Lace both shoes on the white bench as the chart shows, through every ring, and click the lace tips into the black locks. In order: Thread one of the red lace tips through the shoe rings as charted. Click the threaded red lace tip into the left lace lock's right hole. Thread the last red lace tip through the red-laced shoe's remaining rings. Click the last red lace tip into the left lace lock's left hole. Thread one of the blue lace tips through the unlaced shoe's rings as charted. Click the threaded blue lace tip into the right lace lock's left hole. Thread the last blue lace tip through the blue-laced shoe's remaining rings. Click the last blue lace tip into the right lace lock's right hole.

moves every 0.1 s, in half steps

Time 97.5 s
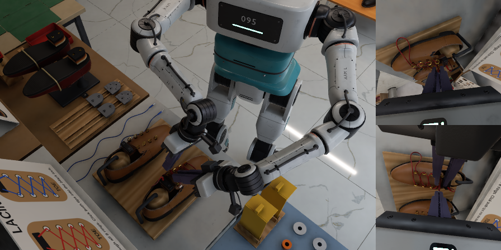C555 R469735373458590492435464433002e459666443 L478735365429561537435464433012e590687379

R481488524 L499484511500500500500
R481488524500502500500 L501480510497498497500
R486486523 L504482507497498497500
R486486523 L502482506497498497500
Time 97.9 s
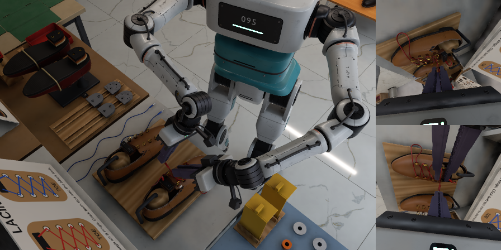C555 R466733379458590493434464434002e453664446 L478731367430562535435464433012e592684378

R483486523 L502482509497500497500
R481486524 L502480509497500497500
R481486527 L502482509497498497500
R480484528 L502480509497498497500
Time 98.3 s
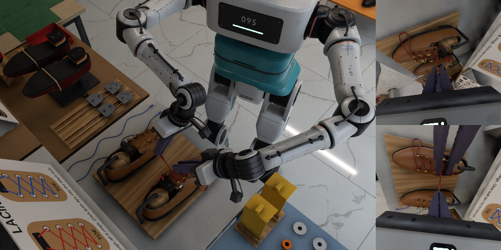C555 R462730383458590492435464433002e448662450 L478727369431564533435464433012e594681377

R478484530 L501478510
R477484531 L499478511497500497500e502476499
R477482531 L501478513e504476499
R477482531 L501476513496498498500e506476498
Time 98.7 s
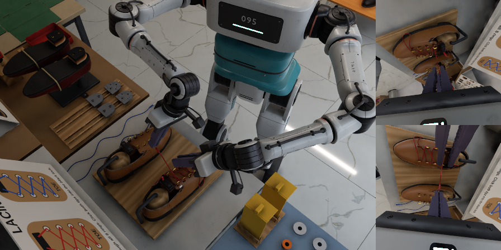C555 R458726389458591492435464434002e442660455 L479723371432566532434464434012e595676377

R475484532 L502478511
R475482532 L501476513499498498500
R476480534 L501476513497500497500
R476482534 L499478514497500497500
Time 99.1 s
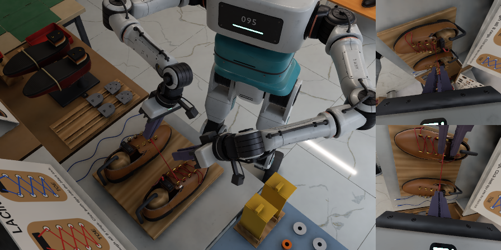C555 R454723395458591492434464434002e437658460 L479718374433568529435464433012e596672377

R477484531e483484526 L499480514
R477482531 L499480511499498498500
R480482528 L501478510497498497500
R480484528 L499478511
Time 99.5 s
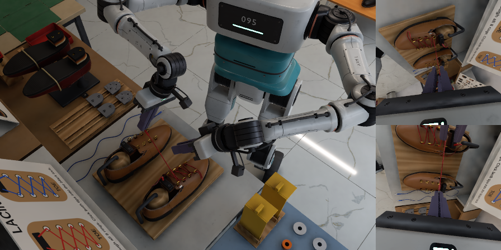C555 R450720401458591492434464434002e433656466 L479713376433569528435464433012e596668377

R480486525 L499480511499500498500
R481486524 L501484510499500498500
R483488523 L501484510497500497500
R486488520 L501484510
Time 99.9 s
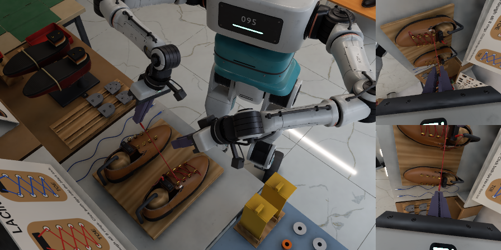C555 R447717405458590492434464434002e430655471 L479710378434570527435464433012e596665378

R487490519 L499486508499500498500
R488492516 L500488506
R491494511 L500492506
L500496503
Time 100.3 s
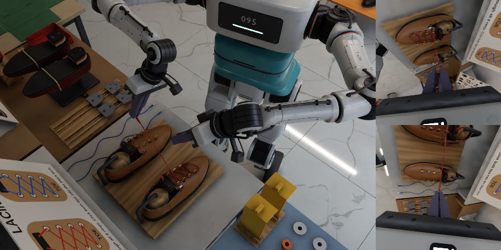C555 R444715409458590493434464434002e428654474 L479706380435571526434464434012e596663378

hold
hold
hold
R501500502
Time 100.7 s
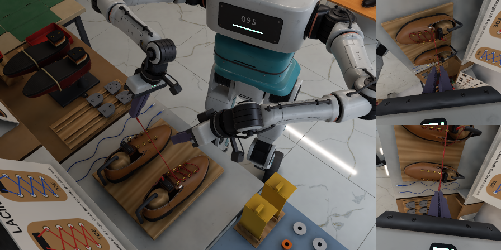C555 R444715409458590493434464434002e428654474 L479706380435571526434464434012e596663378

hold
hold
R505498496497498497500 L498500501
R511498491492494491500 L495500504
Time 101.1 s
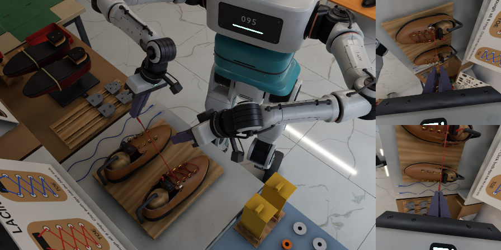C555 R445715409458591492434464434002e428654475 L479706380435571526434464434012e596663378

R515496487485492486500 L494498508
R518494484481490482500 L492496509
R521494482479488479500 L491496511
R523494480479488476500 L491498511
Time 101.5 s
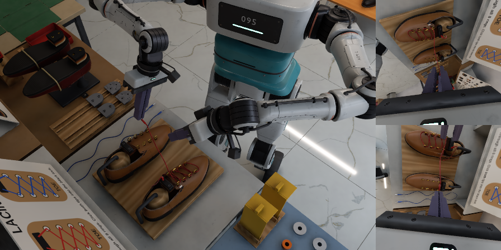C555 R449714405474593475435464433002e424657481 L477706382435571526434464434012e595663378

R525492481478488474500 L491498511
R525490481476488476500 L491496511
R525490481475488477500e482516547 L491496511
R525490481476488476500 L489498512e491490502
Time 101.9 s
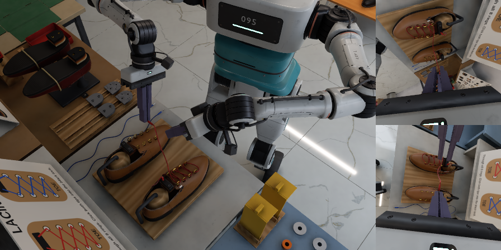C555 R455712400494590457434464434002e420661491 L475705384435571526434464434012e593662378

R524490482478488477500 L489498512
R522490483480488480500 L489496512
R519490486483490483500 L489498512
R516492488486492483500 L489498512
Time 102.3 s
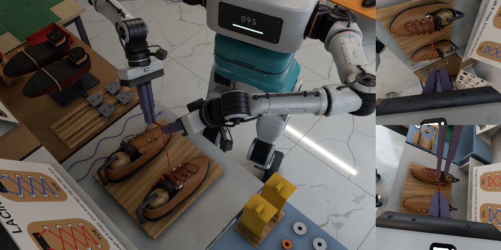C555 R460709397511583445434464434002e417666499 L472704387435571526434464434012e591660379

R511494491488494486500 L489498512
R508496493493496492500 L488500513
R506498498496498495500 L486504512
L484508512
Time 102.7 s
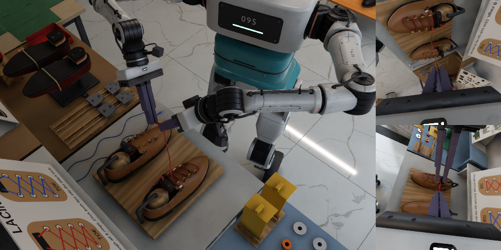C555 R461709396517579441434465434002e417668502 L470705390435571526434464434012e589660379

L481512511
L482516510
L488512505
L496504501
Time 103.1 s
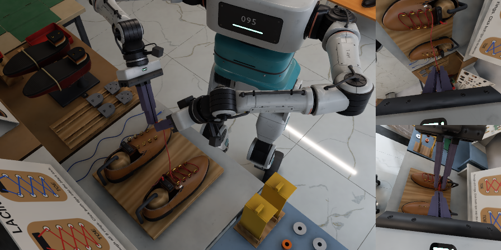C555 R461709396517579441434465434002e417668502 L466708392435571526434464434012e585661379

hold
hold
L499500498500500500488
hold
hold
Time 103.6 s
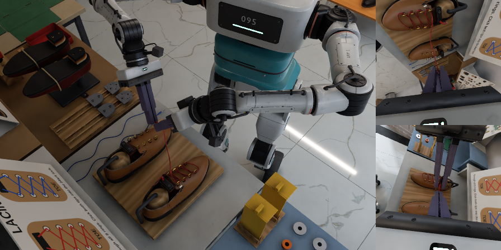C555 R461709396517579441434465434002e417668502 L466708392435571526434464434009e585661379

hold
hold
hold
R500500500500498500514
R500500500500498500513
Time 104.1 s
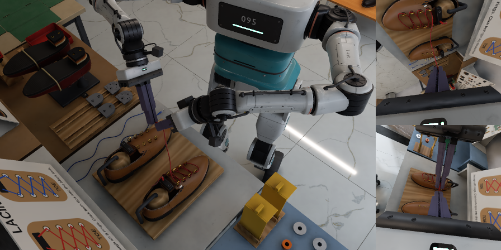C555 R461709396517579441434465433002e417668502 L466708392435571526434464434004e585661379

hold
hold
hold
hold
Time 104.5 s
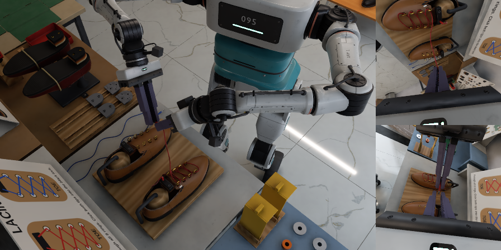C555 R461709396517579441435465433015e417668502 L466708392435571526434464434004e585661379

R497500503 L509500492496502498500
R486500512 L537496457483514496500
R480502520 L567494421469526492500e530488498
R484510519 L585496400464532489500e530486498
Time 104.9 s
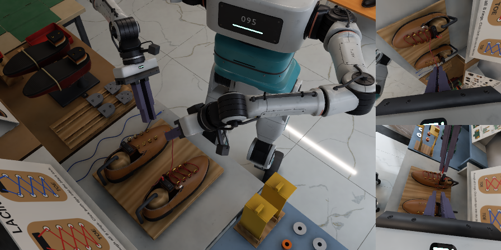C555 R458709399517579441435464433015e416669505 L476707380441578522425457449004e589660379

R489518515 L592496389460536487500e528488499
R491526511501500502500 L592496383458536486500e521488500
R494532508 L588498382457536487500e513490499
R497530505 L574498393457538487500e504488502
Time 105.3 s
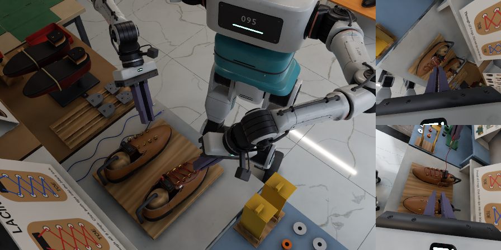C555 R457715401517579441435464433015e416671509 L496706354453588511412454487004e594658379

R497524505 L555500410457538487500e494486502
R497516503 L523504438457536487500e485484505
R498508501 L490512464457536487500
L455530488454538487500
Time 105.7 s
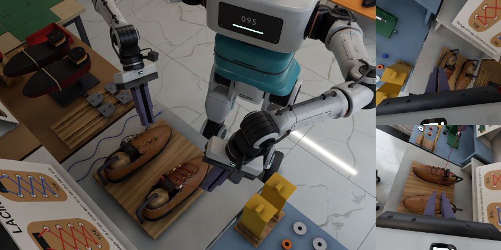C555 R456718401517579441435464433015e416672510 L500707343462592496410463522004e591655380

L431544506454538487500
L425550520458534489500
R502502499 L427548529464532492500
R508512493 L436540537468528493500e455498512
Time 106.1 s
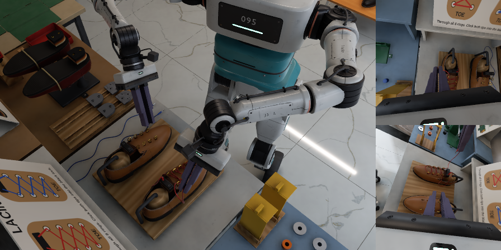C555 R456719401517579441435464433015e416672510 L483719347466591475419486557004e580657382

R515526487 L443530541474522494500e458494515
R523536480 L448524540478520496500e456500514
R526538478 L455524536483516496500e462500514
R523528480 L470526526490510498500
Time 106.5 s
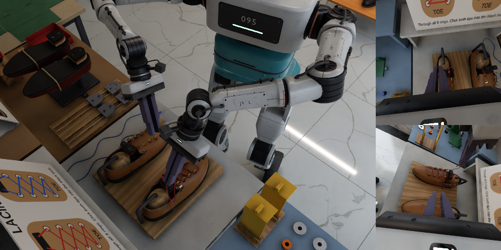C555 R461726397517579442435465433015e416674504 L472724355466587466428499569004e570656385

R517516486 L483526514494506500500
R512506490 L494528505
R508502493 L498526501
R503500497 L500516500
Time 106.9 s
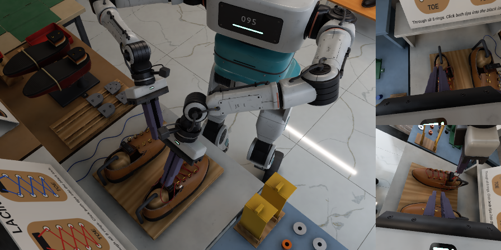C555 R464727395517579441435464433015e417675501 L471730356465587465429500570004e568659385

hold
hold
hold
hold
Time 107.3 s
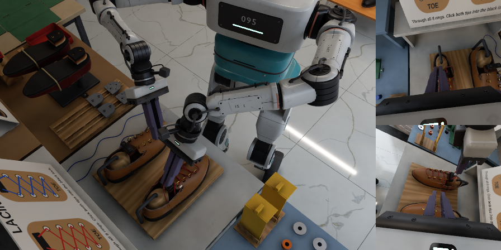C555 R464727395517579441435464433015e417675501 L471730357465587465429500570004e568659385

hold
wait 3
L500504500
L500510500
L500512500
